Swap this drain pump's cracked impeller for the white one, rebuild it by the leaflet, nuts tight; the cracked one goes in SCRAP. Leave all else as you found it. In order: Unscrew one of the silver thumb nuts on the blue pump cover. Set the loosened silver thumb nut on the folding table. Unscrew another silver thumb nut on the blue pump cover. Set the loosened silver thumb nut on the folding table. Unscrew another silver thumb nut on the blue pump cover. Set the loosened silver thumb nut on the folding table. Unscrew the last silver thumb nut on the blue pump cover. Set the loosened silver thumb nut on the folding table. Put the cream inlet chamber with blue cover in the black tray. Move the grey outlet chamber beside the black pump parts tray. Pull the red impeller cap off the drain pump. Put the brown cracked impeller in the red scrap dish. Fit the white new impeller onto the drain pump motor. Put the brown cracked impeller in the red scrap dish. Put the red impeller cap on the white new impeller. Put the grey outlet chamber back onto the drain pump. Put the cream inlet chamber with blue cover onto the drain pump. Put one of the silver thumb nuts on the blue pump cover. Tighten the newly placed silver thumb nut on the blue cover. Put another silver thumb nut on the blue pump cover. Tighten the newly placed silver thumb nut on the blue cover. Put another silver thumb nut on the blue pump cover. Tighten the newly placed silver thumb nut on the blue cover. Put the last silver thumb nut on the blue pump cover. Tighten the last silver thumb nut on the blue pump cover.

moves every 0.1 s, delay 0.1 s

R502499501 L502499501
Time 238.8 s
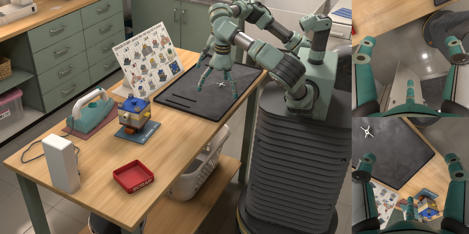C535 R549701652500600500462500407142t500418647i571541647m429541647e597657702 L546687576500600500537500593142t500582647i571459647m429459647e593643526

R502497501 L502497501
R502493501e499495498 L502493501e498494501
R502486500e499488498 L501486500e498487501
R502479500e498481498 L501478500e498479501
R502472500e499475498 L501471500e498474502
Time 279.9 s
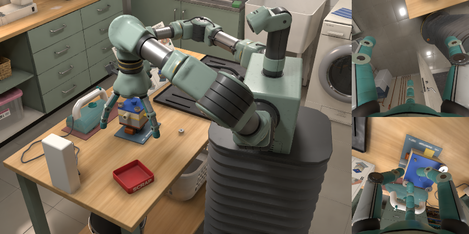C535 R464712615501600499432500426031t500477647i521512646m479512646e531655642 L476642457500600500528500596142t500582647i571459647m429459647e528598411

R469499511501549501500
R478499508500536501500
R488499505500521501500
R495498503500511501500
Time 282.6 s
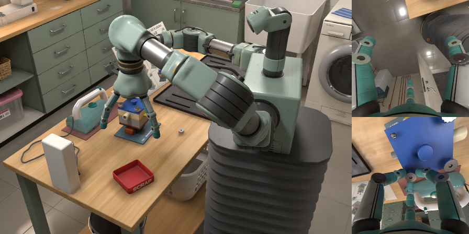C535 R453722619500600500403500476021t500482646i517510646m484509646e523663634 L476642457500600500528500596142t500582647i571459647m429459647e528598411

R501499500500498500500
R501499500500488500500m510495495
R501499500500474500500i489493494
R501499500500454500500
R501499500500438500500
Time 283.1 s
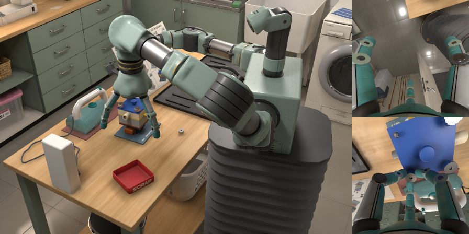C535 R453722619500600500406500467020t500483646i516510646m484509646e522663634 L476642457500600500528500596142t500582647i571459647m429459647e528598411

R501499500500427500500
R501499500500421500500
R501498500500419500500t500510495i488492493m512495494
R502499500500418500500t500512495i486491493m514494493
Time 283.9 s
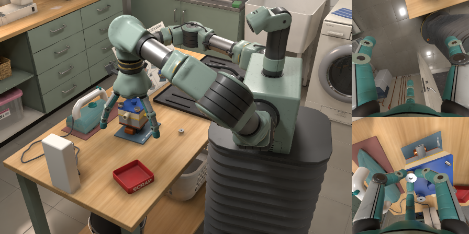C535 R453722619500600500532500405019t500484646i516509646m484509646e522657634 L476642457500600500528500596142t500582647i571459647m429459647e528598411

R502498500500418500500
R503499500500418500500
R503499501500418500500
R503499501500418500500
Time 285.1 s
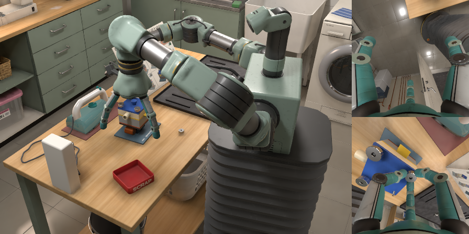C535 R453722619500600500521500598019t500483646i516509646m484509646e522651633 L476642457500600500528500596142t500582647i571459647m429459647e528598411

R501499502501429500500
R501499502500443500500t500509496i488493494m512495495
R501499502500463500500t500503498i496498498m504498498
R501499502500480500500t500499500i501500500m499500500
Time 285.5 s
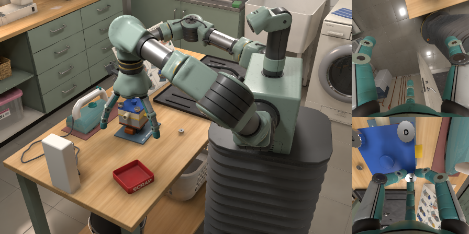C535 R453722619500600500446500584019t500483646i516509646m484509646e522649632 L476642457500600500528500596142t500582647i571459647m429459647e528598411

Rt500498500i502501500m498501500
R501499501500500500500t500498500i503502500m498502500
R501499501500512500500t500497500i504502500m497503500
R502499500500526500500i502501500m498502500
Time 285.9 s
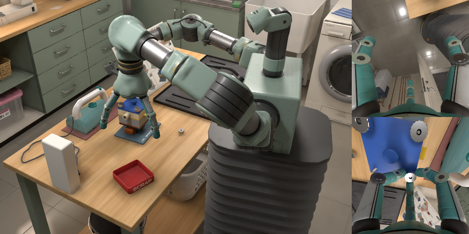C535 R453722619500600500432500574025t500480647i518510646m482509646e522649632 L476642457500600500528500596142t500582647i571459647m429459647e528598411

R502499500500546500500t500498499
R502499500500562500500t500498500
R502498500500574501500t500498500i500501500m499500500
R502498500500579501500m499501500
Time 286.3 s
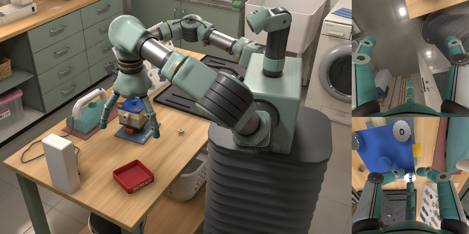C535 R453722619500600500465500594030t500477646i521511646m480511646e522650632 L476642457500600500528500596142t500582647i571459647m429459647e528598411

R502498500500581501500
R502499500500582500500
R501499500500582500500i501500500
R501499500500582500500
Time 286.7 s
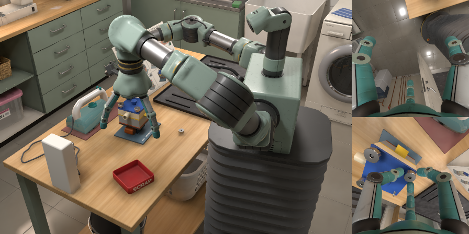C535 R453722619500600500546500589032t500476647i521512646m479512646e522651633 L476642457500600500528500596142t500582647i571459647m429459647e528598411

R501499500500582500500
R502499500500582500500
R502499500500582500500
R502499500500582500500e497511499
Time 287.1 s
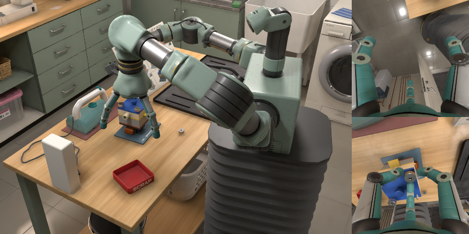C535 R453722619500600500597500522032t500476647i521512646m479512646e522652633 L476642457500600500528500596142t500582647i571459647m429459647e528598411

R502499500500582500500
R502499500500583500500
R502498501500583500500
R502499500500583500500
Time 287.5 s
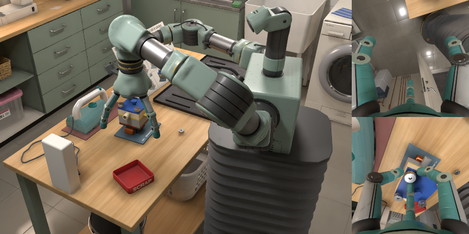C535 R453722619500600500580500440032t500476647i521512646m479512646e522655633 L476642457500600500528500596142t500582647i571459647m429459647e528598411

R501499500500582500500
R501499500500582500500
R502499500500582500500
R502499500500582500500
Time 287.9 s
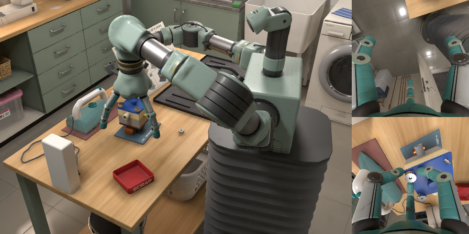C535 R453722619500600500506500400032t500476647i521512646m479512646e522657634 L476642457500600500529500596142t500582647i571459647m429459647e528598411

R502499500500582500500
R501498500500580500500t500504500i497498500m503498500
R501499500500570500500t500505500i496498500
R501499500500556500500t500505500i496498500m503498500
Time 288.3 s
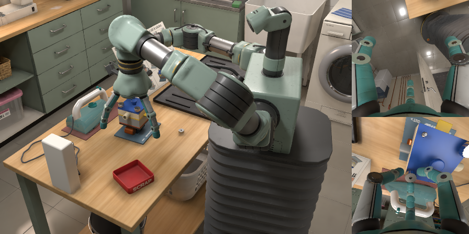C535 R453722619500600500428500431031t500477647i521512646m480512646e523660634 L476642457500600500528500596142t500582647i571459647m429459647e528598411

R502499500500536500500t500505500i496498500m503498500
R502499500500520500500t500505500i496498500m503498500
Rt500500499i500501500m503498501
Rt500502499i498499499m501499500
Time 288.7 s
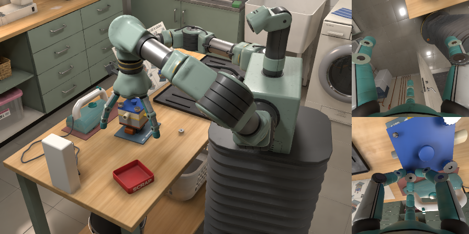C535 R453722619500600500404500473023t500482647i518510647m483510646e523662634 L476642457500600500528500596142t500582647i571459647m429459647e528598411

Rt500507497i491495496m507496497
Rt500512495i485492493m512493493
Rt500510496i486493494m511494494
Ri487494494
R501498500500498501500
R501498500500488501500
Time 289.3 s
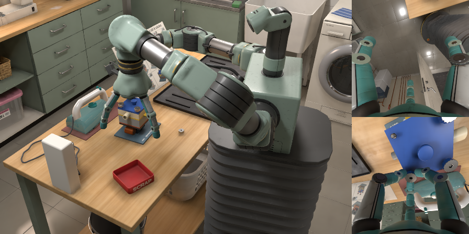C535 R453722619500600500403500476020t500483646i517509647m484509646e522662634 L476642457500600500528500596142t500582647i571459647m429459647e528598411

R501498500500474500500
R501498500500454500500
R501498500500438500500
R501498500500427500500
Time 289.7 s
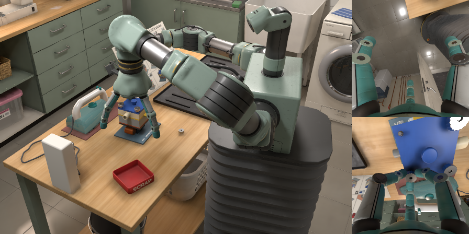C535 R453722619500600500410500456020t500483646i517509647m484508646e523661634 L476642457500600500528500596142t500582647i571459647m429459647e528598411

R501498500500421500500
R501498500500419500500t500510495i487492493m514495493
R501498500500418500500t500511495i485490492m515494492
R502498500500418500500t500513494i484489491m517493491
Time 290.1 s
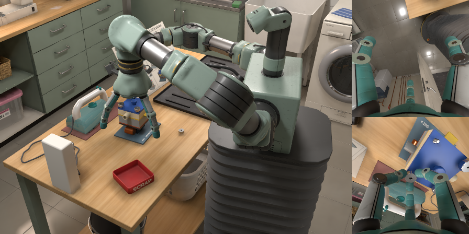C535 R453722620500600500468500405020t500483646i516510646m484508646e522658634 L476642457500600500528500596142t500582647i571459647m429459647e528598411

R502498500500418500500
R502498500500418500500i484490491
R502498500500418500500m517494491
R502498500500417500500
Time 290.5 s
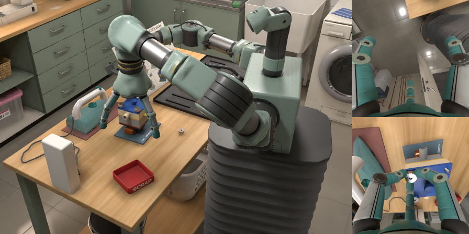C535 R453722619500600500552500414019t500484646i516509646m484508646e522655633 L476642457500600500528500596142t500582647i571459647m429459647e528598411

R503498500500417500500
R503498500500417500500
R503498501500418500500
R503498501500418500500
